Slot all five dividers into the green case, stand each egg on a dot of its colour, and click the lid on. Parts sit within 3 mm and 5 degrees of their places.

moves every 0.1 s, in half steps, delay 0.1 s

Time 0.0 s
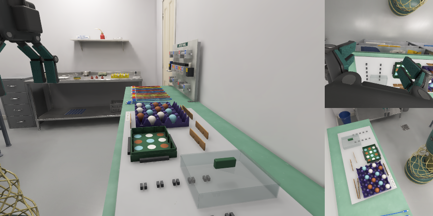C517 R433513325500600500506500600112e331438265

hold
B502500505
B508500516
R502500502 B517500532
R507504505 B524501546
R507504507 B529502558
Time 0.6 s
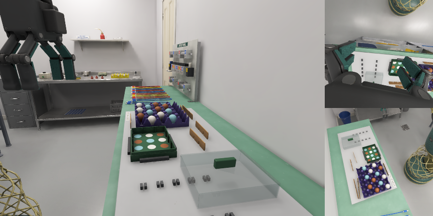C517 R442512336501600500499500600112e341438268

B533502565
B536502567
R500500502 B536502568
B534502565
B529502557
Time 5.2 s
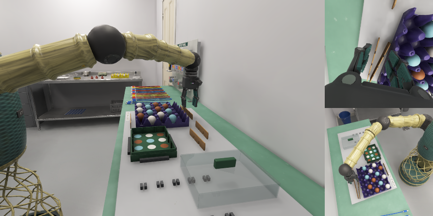C517 R536561476500600500401500483050e455491389

R506512501500500498470
R513526504
R511536504500500500500
R507536503
R502534502
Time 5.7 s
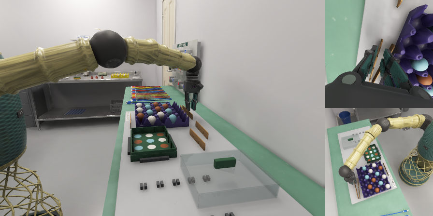C517 R538567476500600500401500483020e455494391

R500530502
R500526502
R498522500e505514493
R498512498
hold
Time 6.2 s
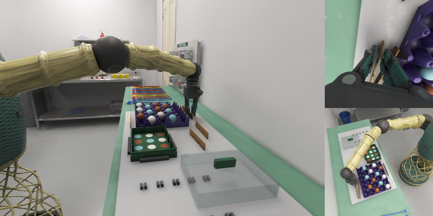C517 R538575476500600500402500483020e456499391

hold
R498498502500500500480
R500500500
hold
hold
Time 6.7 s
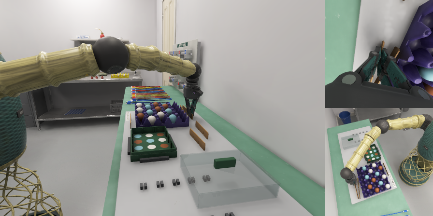C517 R538575476500600500402500483002e456499391

hold
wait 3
R500476500
R498450498
R489426482
R481422459
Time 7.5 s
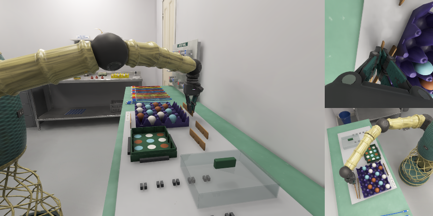C517 R538568476500600500402500483002e456496391

R467438425e497434399
R454464398e496438367
R448484383e492446357
R445492382e485454363
R444498384e479464368
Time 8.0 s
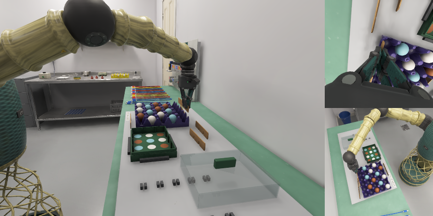C517 R527557451501600500402501483002e454479362

R443500382e474470373
R445498380e468476374
R445498380e465484376
R445498382e461492379
R445500382e457498379
